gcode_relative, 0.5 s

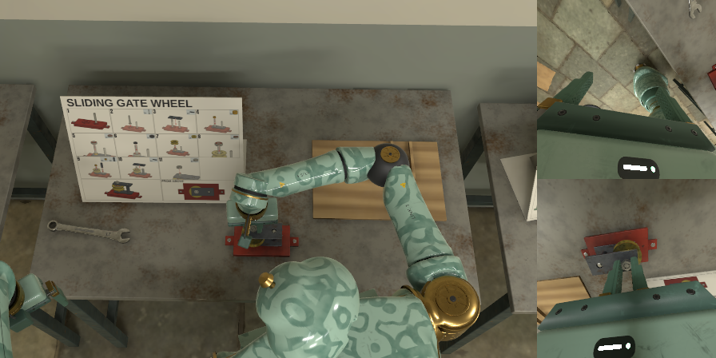R 433 22 933, 0 0 -100, 26 96 0, 16. L 319 486 1142, 0 0 -100, 23 -97 0, 110. Base. Camera -62 150 2222, 42 -14 -90, -33 -95 0

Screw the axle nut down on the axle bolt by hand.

T1 G91 G1 X-0.2 Y0.0 Z-0.3 A0.1 B-0.1 C-55.9 S12.9
